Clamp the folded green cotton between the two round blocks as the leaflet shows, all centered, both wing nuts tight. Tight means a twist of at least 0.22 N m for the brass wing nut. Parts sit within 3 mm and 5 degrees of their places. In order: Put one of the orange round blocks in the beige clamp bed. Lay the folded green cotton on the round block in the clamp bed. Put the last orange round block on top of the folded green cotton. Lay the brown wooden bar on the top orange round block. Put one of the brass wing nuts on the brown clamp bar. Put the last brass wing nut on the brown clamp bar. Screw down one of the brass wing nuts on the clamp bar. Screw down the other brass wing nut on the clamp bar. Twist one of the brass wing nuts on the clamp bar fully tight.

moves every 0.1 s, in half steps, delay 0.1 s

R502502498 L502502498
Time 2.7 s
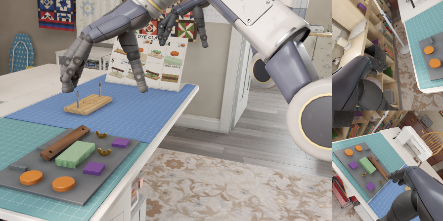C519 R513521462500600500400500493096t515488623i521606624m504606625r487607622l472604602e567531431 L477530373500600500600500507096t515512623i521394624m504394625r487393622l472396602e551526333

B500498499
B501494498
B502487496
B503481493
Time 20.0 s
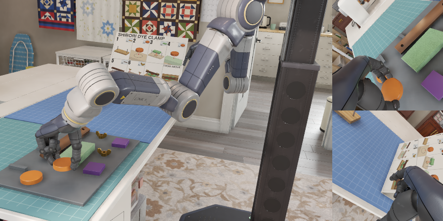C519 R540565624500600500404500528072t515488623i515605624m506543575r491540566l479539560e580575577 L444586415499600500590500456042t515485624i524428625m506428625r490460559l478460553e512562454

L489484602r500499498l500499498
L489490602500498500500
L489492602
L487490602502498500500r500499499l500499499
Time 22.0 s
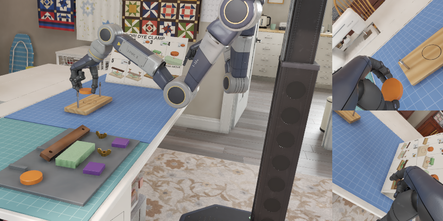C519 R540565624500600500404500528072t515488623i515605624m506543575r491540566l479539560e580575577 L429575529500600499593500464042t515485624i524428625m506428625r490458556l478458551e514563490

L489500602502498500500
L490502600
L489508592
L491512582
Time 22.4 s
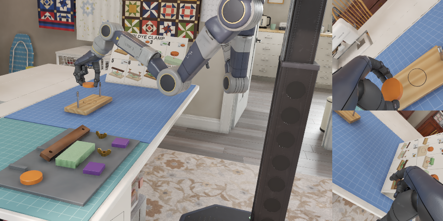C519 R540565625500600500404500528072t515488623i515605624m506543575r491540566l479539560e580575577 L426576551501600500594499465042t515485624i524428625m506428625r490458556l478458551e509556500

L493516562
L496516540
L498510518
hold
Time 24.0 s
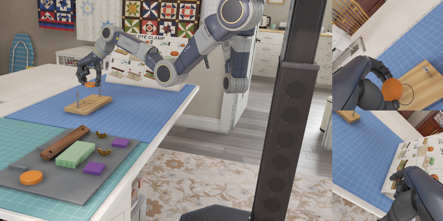C519 R540565625500600500404500528072t515488623i515605624m506543575r491541566l479539560e580575577 L425580561500600500594500465042t515485624i524428625m506428625r490458556l478458551e508553504

L497546495
L499556496500500502500
L501556496
L500546498
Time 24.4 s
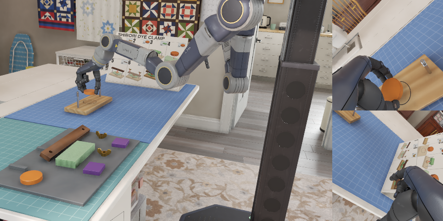C519 R540565625500600500404500528072t515488623i515605624m506543575r491540566l479539560e580575577 L425590561500600500594500465042t515485624i524428625m506428625r490458556l478458551e509555502

L500534498
L501522496
L501510496
hold
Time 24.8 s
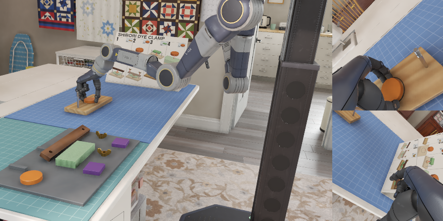C519 R540565625500600500404500528072t515488623i515605624m506543575r491540566l479539560e580575577 L424596560499600500594500465042t515485624i524428625m506428625r490458556l478458551e510555502

hold
hold
Lt500485498i500508499r499499500
hold
hold
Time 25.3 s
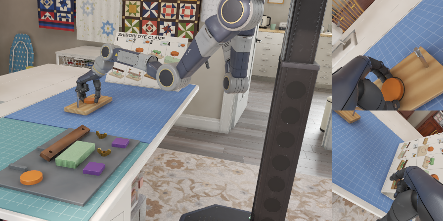C519 R540565624500600500404500528072t515488623i515605624m506543575r491540566l479539560e580575577 L424596560499600500594500465042t515485624i524428626m506428625r490457556l478458551e510555502

hold
L502504498t500490499i499505499m500505499
Lt500498500i500501500m500501500
Lt500501500i500499500m500499500
Lt500502500i500498500m500498500
Lt500503500i500496500m500496500
Lt500505500i500493500m500493500r500501501l500500501
Lt500514499i499482499m500482499r501502503l501502504
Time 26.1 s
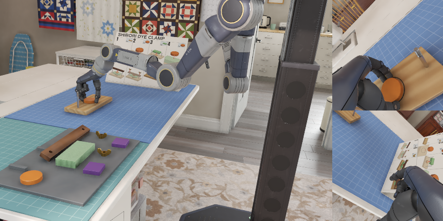C519 R540565624500600500404500528072t515488623i515605624m506543575r491540566l479539560e580575577 L424596560499600500594501465048t515488625i524425626m506425626r489457556l478458551e510555502

Lt500520499i499476499m500477499r501503504l501503504
Lt501518498i499479497m500479498r500501506l500501503
Lt500503500i500493499m500486499l500500502
Lt500494501i500504501m500496500r500501503l500500502
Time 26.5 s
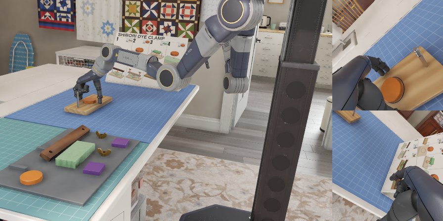C519 R540565624500600500404500528072t515488623i515605624m506543575r491540566l479539560e580575577 L425597560499600500594500465092t515508623i523400624m506400624r490460562l478460555e510555501

Li500507502m500506501r500500502
L500494500t500495500m500508501r500500502l500500502
L500480500t500496500m500502501l501501503
L500460498t500491501i500505501m500503501r500499500l501500501
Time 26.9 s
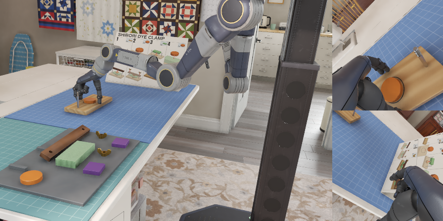C519 R540565624500600500404500528072t515488623i515605624m506543575r491541566l479539560e580575577 L424596560500600500594500465081t515501624i523406626m506404625r490460564l478460557e510555502

L502438498t500501500i500501500r500500501l501500501
L504426489t500502500i500499500m500503500l500500501
L508428463502498498500
L510442433
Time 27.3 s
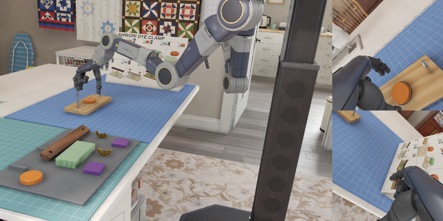C519 R540565625500600500404500528072t515488623i515605624m506543575r491540566l479539560e580575577 L425582559499600500594501465077t515499625i523407626m506406626r490460566l479461559e509554502

L513470409502498498500e516524473
L515494397505496497500
L518502395505496497500
L518502395505498497500
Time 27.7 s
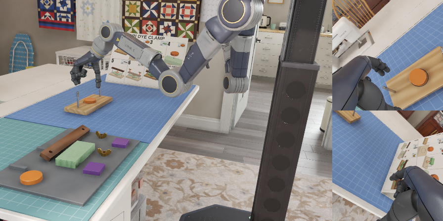C519 R540565624500600500404500528072t515488623i515605624m506543575r491540566l479539560e580575576 L428575539500600503595501468077t515499625i523407626m506407625r490460566l478461559e514561493

L516504395505498497500
L516504395505496497500
L518504395504496499500
L517506397506496499500
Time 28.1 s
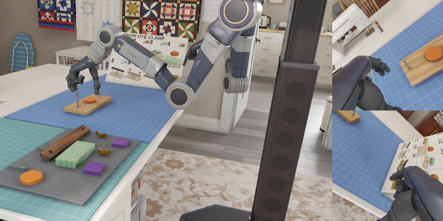C519 R540565624500600500404500528072t515488623i515605624m506543575r491540566l479539560e580575576 L431576516502600508595501470077t515499625i523407626m506407625r490460566l478461559e519567485

L515508397507496497500
L515510397505496497500
L517510397505496497500
L517512397507496497500
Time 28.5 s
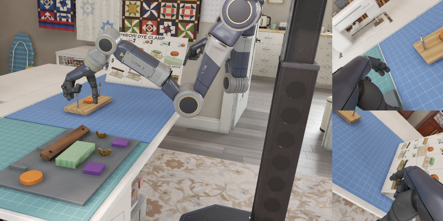C519 R540565624500600500404500528072t515488623i515605624m506543575r491541566l479539560e580575577 L434577496502599512596501473077t515499625i523407626m506407625r490460566l478461559e522569480

L517510397507496497500
L517510397504496499500
L517512397504496499500
L517512397505498497500
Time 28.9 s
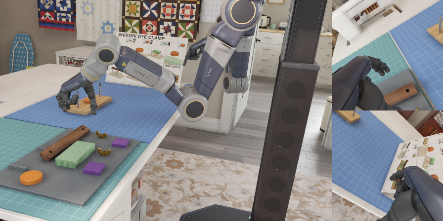C519 R540565624500600500404500528072t515488623i515605624m506543575r491541566l479539560e580575577 L438579471503599517597501476077t515499625i523407626m506407625r490460566l478461559e523570474

L515510397504498499500
L514514401502498498500
L515522409
L513528425500498500500
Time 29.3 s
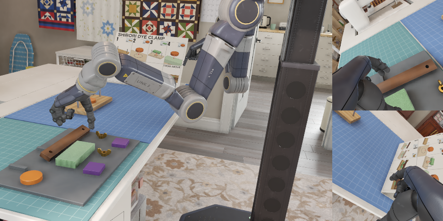C519 R540565624500600500404500528072t515488623i515605624m506543575r491540566l479539560e580575577 L441582449505598520597500478077t515499625i523407626m506407625r490460566l478461559e519568468

L509536457
L505536485500500500500
L503522496
hold
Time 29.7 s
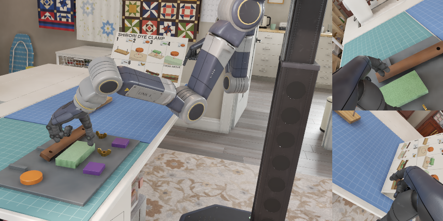C519 R540565624500600500404500528072t515488623i515605624m506543575r491540566l479539560e580575577 L443589440505598520598500478077t515499625i523407626m506407625r490460566l478461559e520568466

hold
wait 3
L501500504
hold
hold
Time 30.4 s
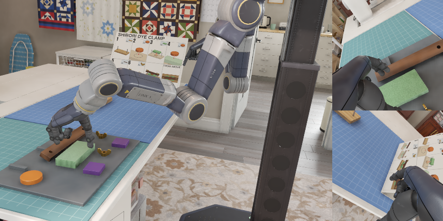C519 R540565624500600500404500528072t515488623i515605624m506543575r491541566l479539560e580575577 L442589441504598520598500478077t515499625i523407626m506407625r490460566l478461559e520568467

hold
hold
L503510507t500498500m500502500
L503520513t500496500i500503500m500505500
L502530511m500504500
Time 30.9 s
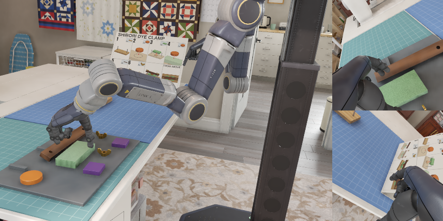C519 R540565624500600500404500528072t515488623i515605624m506543575r491540566l479539560e580575577 L443590442504598520598500478076t515498625i523407626m506408625r490460566l478461559e522569467

L501536506
L502534502i500498500
L502526500t500495500i500501500m500503500r500500499l500500499
L502516498t500499500m500500499r500499500l501500500
